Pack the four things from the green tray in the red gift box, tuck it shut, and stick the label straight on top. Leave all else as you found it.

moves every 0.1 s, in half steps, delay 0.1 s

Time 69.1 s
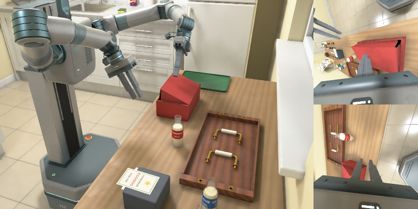C530 R475646504545588484418548530024e399559449 L517643552479577439526564572000e510587675

R449498367494502491503 L475584508
R453498366493502487500 L483580506
R457500365492502484500e346628447 L489570505
R462502361491504482500 L495546503
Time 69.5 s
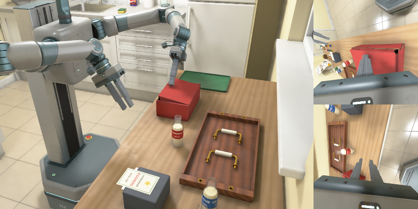C530 R468646482551584481421554529027e373578437 L514655553478576439526565572000e511594676

R470504359491504482504 L497520503
R476504358491504480500 L501482504
R482506358491504480504 L510452508e497474497
R488506357490504478500 L545444521
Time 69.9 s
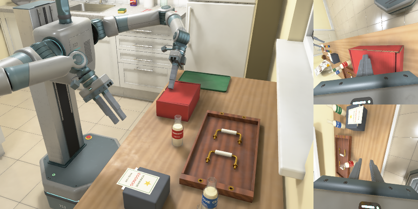C530 R464647462558578478427562528035e355595434 L514657553478576439526564572000e511596676

R490506356490504478504 L582452537
R492506356490502478500 L611470552
R494506357490502478503 L622480557500500500500
R494504357490502478500 L610486550
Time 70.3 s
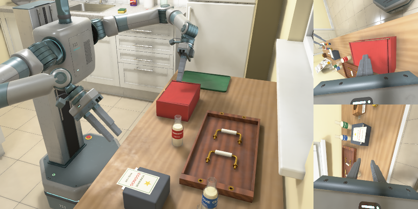C530 R463648435568569473436573526042e334613437 L530650559478577440526564572000e510595678

R493504361490504478500 L589488541
R491504378491504480500 L554492525e503502489
R493504403492504484500
R495500439 L508496506
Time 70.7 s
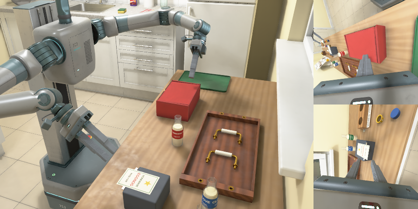C530 R462650415574559469445581523042e327618440 L541648564478576440526564572000e511596678

R497498472497502495503
hold
hold
hold
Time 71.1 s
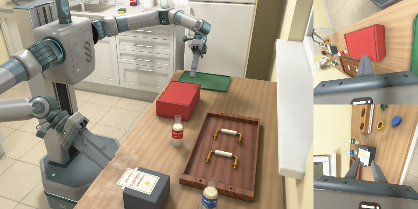C530 R462650411575557468447582522045e326619441 L542648565478577440526564572000e511596678

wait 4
R501496504 L501500504
hold
R501496504
hold
hold
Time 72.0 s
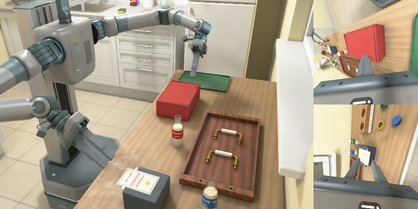C530 R462650411575557468447582522045e327619440 L542648565478577440526564572000e511596678

R514512496500498500500
R529526491
R545542484 L499498502
R553548480500498500500
R551546483
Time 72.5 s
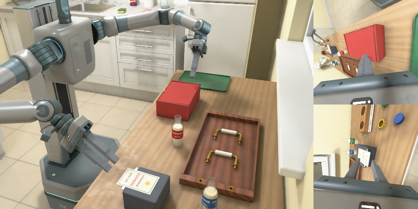C530 R467654409576557469447582522045e332615438 L542648565478577440526564572000e511596678

R544536485500498500470
R529516491
R517500494500500500460
R508490498498500501485
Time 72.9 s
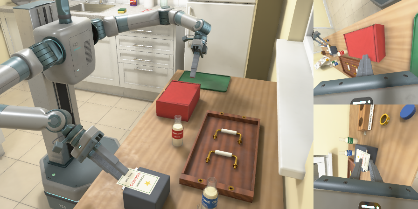C530 R474660406576557469447582522004e338611436 L542648565478577440526564572000e511596678

R502496499
R501502502
R501498502
R506484498
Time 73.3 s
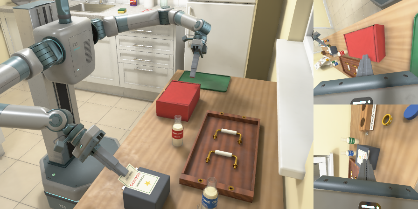C530 R475658406576557469447582521000e339611436 L542648565478577440526564572000e511596678

R510466497
R515442496
R515426496
R510414497
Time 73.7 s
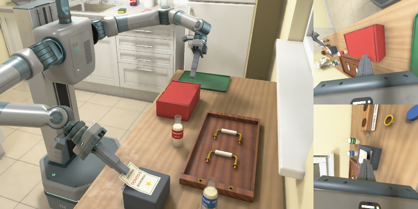C530 R477653405576557469447582521000e341609435 L542648565478577440526564572000e511596678

R506408498
R504416499
R502430501
R502454501
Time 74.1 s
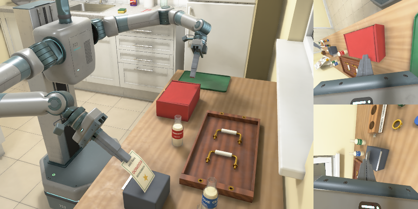C530 R478640405576558469447582521000e342607435 L542648565478577440526564572000e511596678

R501474502
hold
hold
hold
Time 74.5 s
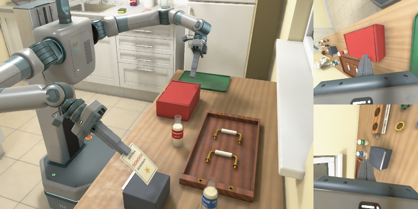C530 R478636404576558469447582521000e343606435 L542648565478577440526564572000e511596678

R507482525
R515464550
R526444578
R533430597
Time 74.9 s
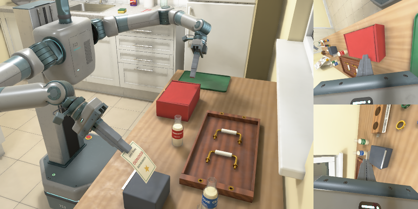C530 R479634407576558469447582521000e344605435 L542648565478577440526564572000e511596678

R538424608500498500500
R540422614
R541428618
R542436621
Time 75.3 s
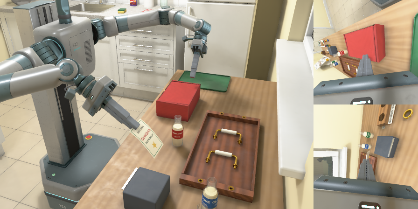C530 R486621425576557469446582521000e353598433 L542648565478577440526564572000e511596678

R543446627e577438501
R544456629500498500500e582434506
R545466633e587430510
R547476633e595432515
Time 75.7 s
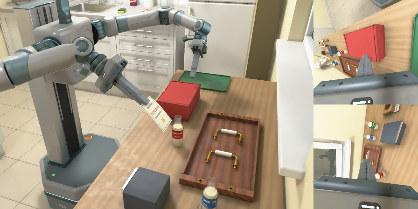C530 R493613446576557470446582521000e366587434 L542648565478577440526564572000e511596678

R547486634500498500500e603432521
R547492634e608436526
R548496636502496499500e614442533
R546498637e618444540
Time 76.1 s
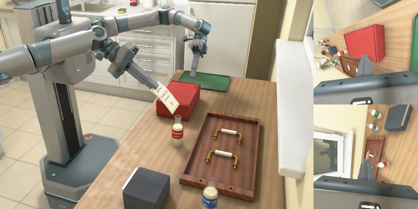C530 R501611467576557470446582520000e383576438 L542648565478577440526564572000e511596678

R545498635e622446549
R545498635e625444559
R545502635e627448566
R543508635499498498500e626456573
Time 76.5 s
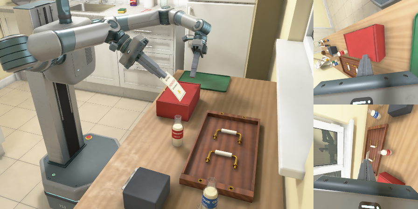C530 R508611486577558471446582520000e397569444 L542648565478577440526564572000e511596678

R539518636e625466577
R536528633e622476582
R532540630500498500500e621486586
R527550627e620498589
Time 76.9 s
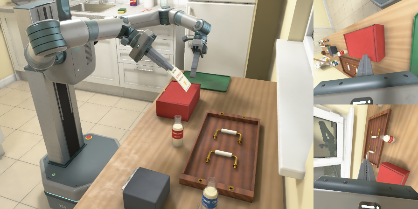C530 R515614511577557472447582520000e422562460 L542648565478577440526564572000e511596678

R521562623e616510590
R516572620e612522591
R513578614e606530592
R509578607
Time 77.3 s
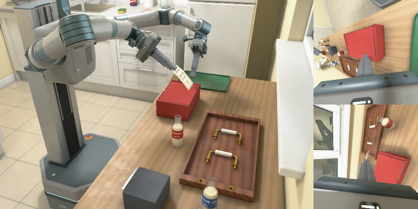C530 R519624531577557472446582520000e440563475 L542648565478577440526564572000e511596678

R508568593
R504554573
R501534545
hold
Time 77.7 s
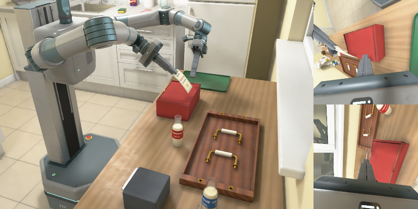C530 R521635546577557472446582519000e452569487 L542648565478577440526564572000e511596678

hold
hold
hold
hold
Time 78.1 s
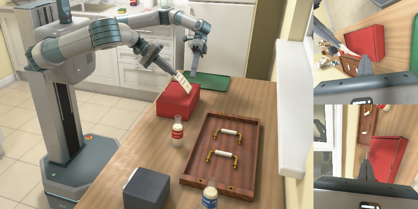C530 R521637547577557472446582520000e453569488 L542648565478577440526564572000e511596678

R498498501
R498502501
R496520499
R491542498
R482558503
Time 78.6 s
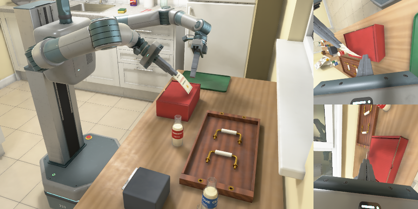C530 R521638547577557472446582519000e454571488 L542648565478577440526564572000e511596678

R477560506e521538511 L497498495
R475560508e522536513 L488504478
R479556507 L481510457
R483554505 L471516435
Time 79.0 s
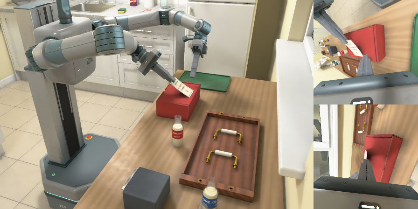C530 R518648548577557472446582519000e457577490 L541649564478576439526564572000e511596676

R486548502 L467520422
R490532501 L465520414e512504433
R494516500 L466522418
L474534441
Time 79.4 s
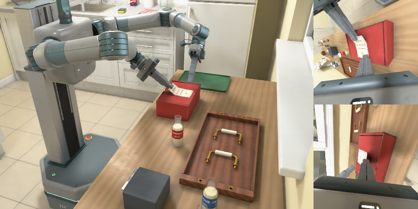C530 R516656549577557472446582520000e459582491 L537652551478577440526564572000e513597667

L484546469
L493540489500498500500
L498522499
R498500501 L496492501
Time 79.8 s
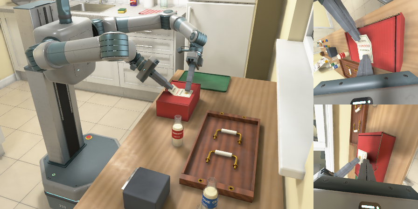C530 R516656549577557472447582519000e459582491 L534658546478576439526565572000e514599664

L490476503
L462474512e495476520
L438480522e493478537
L440508522e494492534
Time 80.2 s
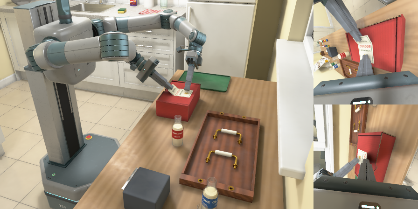C530 R516656549577557472447582519000e459582491 L533656546478577439526564572000e513598665

R498498501501500502514 L460530514e499512519
R501494498 L485532506e501516504
R503488497
R499486498
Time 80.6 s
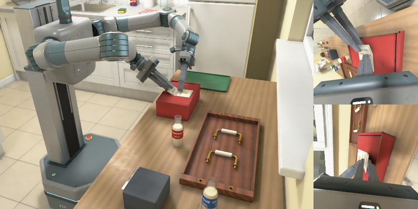C530 R516656549577557472446582520014e459581490 L526658549479576439526565572000e512597670

R490488503
R468486510
R445480518500500500506 L496508501
R426468525e505474526 L494492502
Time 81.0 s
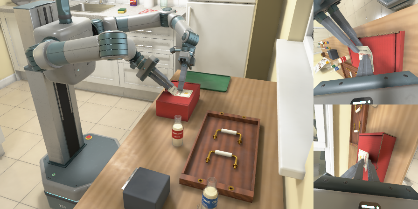C530 R515654549577558473446582520014e459581490 L526658549479576439526565572000e512597670

R420458527501500502510 L488476503
R429450514503500512500 L460474512
R443448496508500523511 L436480523
R454444481511502534500 L440508522
